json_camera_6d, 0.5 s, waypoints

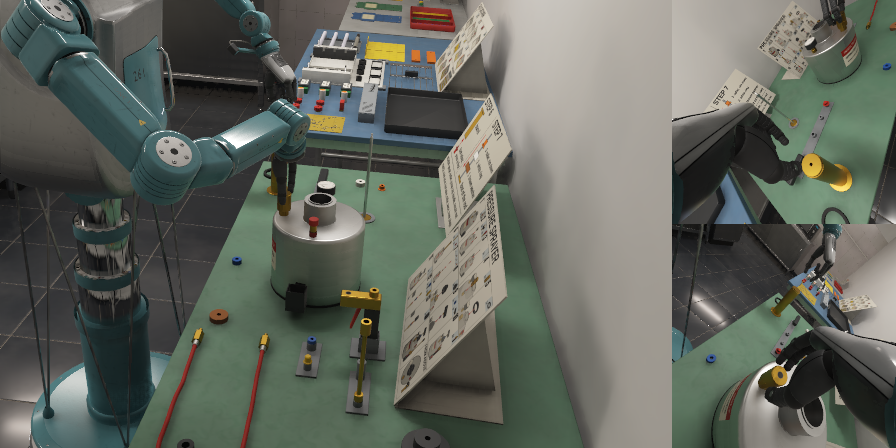R -109 -66 1471, -6 88 46, 9 -46 88, 38, tips 15 21 124, 24 73 125, 6 73 125. L -148 -312 1841, -7 87 48, -81 -33 48, 18, tips 15 -24 124, 15 -70 125, 6 -44 74. Base. Camera 868, 6 -88 -48
{"right": {"position": [-0.109, -0.066, 1.471], "rotation": [-0.994, -0.094, 0.049, 0.087, -0.459, 0.884], "gripper": 0.038, "thumb": [0.015, 0.021, 0.124], "index": [0.024, 0.073, 0.125], "middle": [0.006, 0.073, 0.125]}, "left": {"position": [-0.148, -0.312, 1.841], "rotation": [-0.579, 0.359, -0.732, -0.813, -0.327, 0.482], "gripper": 0.018, "thumb": [0.015, -0.024, 0.124], "index": [0.015, -0.070, 0.125], "middle": [0.006, -0.044, 0.074]}, "base": [0.000, 0.000, 0.000]}

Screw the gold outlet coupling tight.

{"right": {"position": [-0.109, -0.067, 1.471], "rotation": [-0.495, 0.385, -0.779, -0.866, -0.285, 0.410], "gripper": 0.037, "thumb": [0.015, 0.021, 0.124], "index": [0.024, 0.073, 0.125], "middle": [0.006, 0.073, 0.125]}, "left": {"position": [-0.148, -0.312, 1.841], "rotation": [-0.579, 0.359, -0.732, -0.813, -0.327, 0.482], "gripper": 0.018, "thumb": [0.016, -0.024, 0.124], "index": [0.015, -0.070, 0.125], "middle": [0.006, -0.044, 0.074]}, "base": [0.000, 0.000, 0.000]}
